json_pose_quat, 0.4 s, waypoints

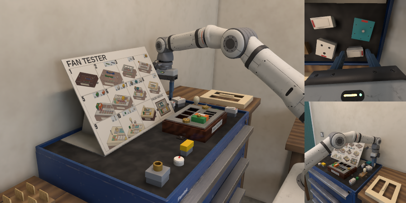R 752 -158 39, 0 0 -100, 98 19 0, 57. Camera 48 828 389, 59 -75 -30, -78 -62 1
{"arm": {"position": [0.752, -0.158, 0.039], "rotation": [0.000, 0.638, 0.770, 0.001], "gripper": 0.057}}

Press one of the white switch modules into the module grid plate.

{"arm": {"position": [0.753, -0.158, 0.039], "gripper": 0.035}}
